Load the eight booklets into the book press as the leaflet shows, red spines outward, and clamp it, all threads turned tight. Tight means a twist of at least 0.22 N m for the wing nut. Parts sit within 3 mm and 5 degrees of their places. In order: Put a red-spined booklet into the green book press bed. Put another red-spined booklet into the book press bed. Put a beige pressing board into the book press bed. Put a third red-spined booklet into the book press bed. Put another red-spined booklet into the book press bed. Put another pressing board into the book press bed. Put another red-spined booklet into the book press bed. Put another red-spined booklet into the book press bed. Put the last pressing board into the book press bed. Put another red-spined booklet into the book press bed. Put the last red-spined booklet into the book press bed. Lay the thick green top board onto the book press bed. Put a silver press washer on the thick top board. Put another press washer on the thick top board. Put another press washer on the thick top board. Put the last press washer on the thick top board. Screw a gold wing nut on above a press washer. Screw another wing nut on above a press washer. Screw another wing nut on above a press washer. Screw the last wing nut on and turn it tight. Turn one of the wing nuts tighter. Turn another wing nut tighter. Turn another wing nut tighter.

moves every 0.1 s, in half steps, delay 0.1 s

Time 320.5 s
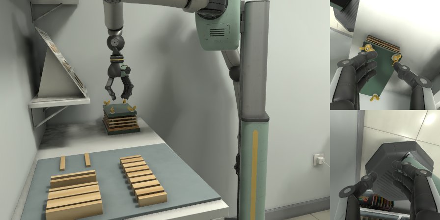C512 R609683633500600500556500417032t500475645i523523646m500524647r477523646e602538652 L447552571500600500424500435034t500527645i523475647m500475646r477475647e460451506

L486510495500394500500e500516500
L487512494498396499500e499524494
L485512494500394500500e500526493
L483512493499396502500e501526496
L486512492499402502500e501520498
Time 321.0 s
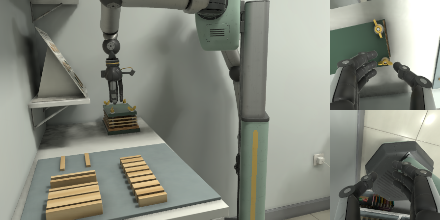C512 R609683633500600500556500417032t500475645i523523646m500524647r477523646e602538652 L442556570500600500514500401034t500527645i523475647m500475646r477475647e460455505

L489510495500408500500e500504500
L492506497500432500500e499496502
L496504499500458500500e499502502
L498500499500478500500
hold
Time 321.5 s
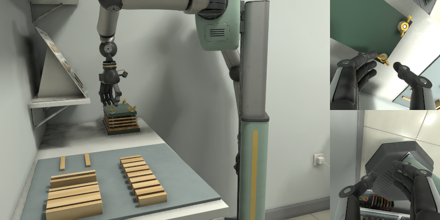C512 R609683633500600500556500417032t500475645i523523646m500524647r477523646e602538652 L439558569500600500571500429034t500527645i523475647m500475646r477475647e459458505

hold
hold
L498500503
L490500508
L478502514
L469504520
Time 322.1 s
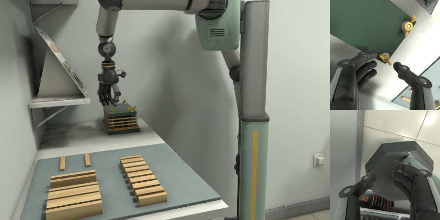C512 R609683633500600500556500417032t500475645i523523646m500524647r477523646e602538652 L438558570500600500572500430034t500527645i523475647m500475646r477475647e459458506

L464504524
L464506524
L476514517
L487522508
L497520500
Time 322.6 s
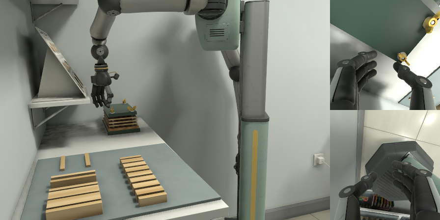C512 R609683633500600500556500417032t500475645i523523646m500524647r477523646e602538652 L429561575501600500572499430034t500527645i523475647m500475646r477475647e457460514

L503514502
L516506516
L528500527e497498518
L541498519e498498506
L548498502e502500487
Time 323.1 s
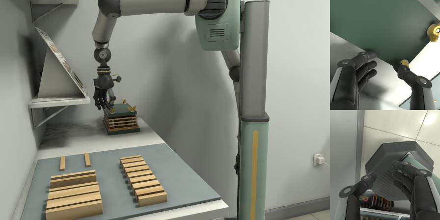C512 R609683633500600500556500417032t500475645i523523646m500524647r477523646e602538652 L432564578500600500572500430034t500526645i523475647m500475646r477475647e457462517

L545498478e503498471
L529500459
L505502452t500503501
L482500456
L464498472t500504501
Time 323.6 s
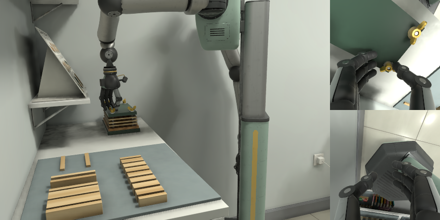C512 R609683633500600500556500417032t500475645i523523646m500524647r477523646e602538651 L438564571500600500571500430033t500525645i523475647m500475646r477475647e458461510

L454500492
L459500517
L473498535
L493498544t500497499
L515498545t500495499
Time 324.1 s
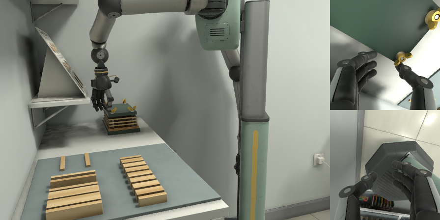C512 R609683633500600500556500417032t500475645i523523646m500524647r477523646e602538651 L429565573500600499572499430039t500531646i523475647m500475646r477475647e458462513

L536498533t500495499
L549498517t500496499
L548498495e502496484
Re505502506 L538498473
L519500459t500502501
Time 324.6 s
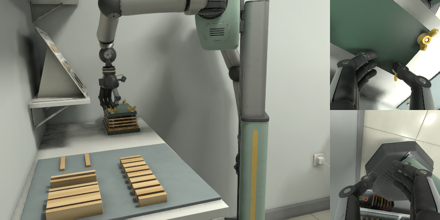C512 R609683633500600500556500417032t500475645i523523646m500524647r477523646e601538651 L438564578500600500571500430031t500523644i523475647m500475646r477475647e457462516

L502502455t500504501
L486500461t500505502
L476500468t500506502
L479500478t500507502
hold
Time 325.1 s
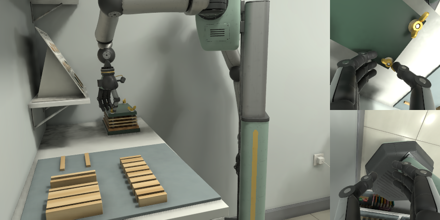C512 R609683633500600500556500417032t500475645i523523646m500524647r477523646e602538652 L436565570501600500572500430034t500527645i523475647m500475646r477475647e459462508

hold
hold
L505500496500498503500t500499499i500502500m500501500r500502500
L514502498500494503500t500498499i500505500m500505500r500506500
L518502498500492500500t500498499i500508500m500508500r500509500
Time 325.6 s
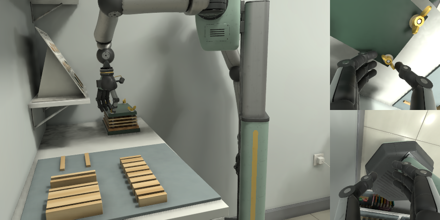C512 R609683633500600500556500417032t500475645i523523646m500524647r477523646e602538652 L436565569500600500573500431037t500530646i523476647m500475646r477476647e459462507

L517502500500494500500i500511500m500511500r500511500
L513500499500496500500i500507500m500510500r500506500
L507500500i500505500m500505500r500506500
Lt500497499i500501499m500501499r500502499
L504500498500506500500t500489497i500505498m500505498r500505498
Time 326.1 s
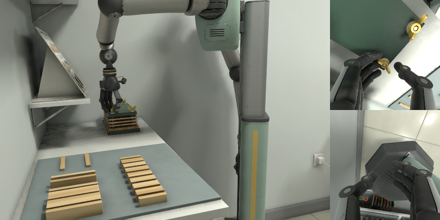C512 R609683633500600500556500417032t500475645i523523646m500524647r477523646e602538652 L439566569500600500576500435027t500529645i523485647m500484647r477487647e459463506

L504498498500536500500t500480493i500509496m500509496r500509496e498484506
L502498497500570500500t500475490i500512495m500514495r500511495
L501498498500586500500t500481492
L503498500500590500500t500485494i500508497m500517494r500508497
L500498500502590501500i500505499m500519493r500506499e499480509
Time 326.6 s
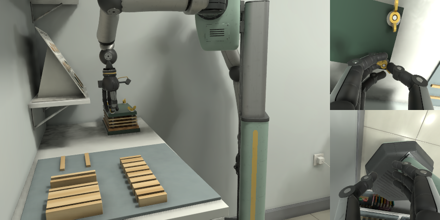C512 R609683633500600500556500417032t500475645i523523646m500524647r477523646e602538652 L439566568500600500533500406010t500512640i523497642m500484647r477498642e459460507

L500498500502588501500t500488496i500504500m500520493
L500498500500588500500i500503500r500503500
L502500501500586500500t500487495i500503500m500521492r500502500e498478513
L502500501500576500500t500490496i500501501m500521493r500501501
L502500501500560500500t500489495m500521492
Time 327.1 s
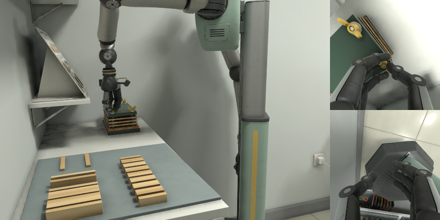C512 R609683633500600500556500417032t500475645i523523646m500524647r477523646e602538652 L438566568500600500455500411009t500511641i523502641m500485647r477503641e459455509

L502500501500534500500t500490496m500520493
Lt500492497i500499501m500517494r500499501
Lt500494498i500498501m500516494r500498501
Lt500496499i500497502m500515495r500497502
L503502500500504500500t500498500i500496502m500514496r500496502
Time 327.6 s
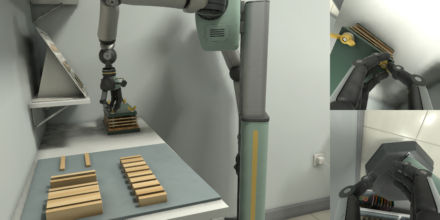C512 R609683633500600500556500417032t500475645i523523646m500524647r477523646e602538652 L438565569500600500437500423010t500512642i523501643m500485648r477502643e458453511

L503502500500528500500t500499500m500513496
L503502500500548500500t500499500i500497501m500512496r500497501
L501502498500536500500t500499500
Lt500499500i500498501m500510496r500498501
hold
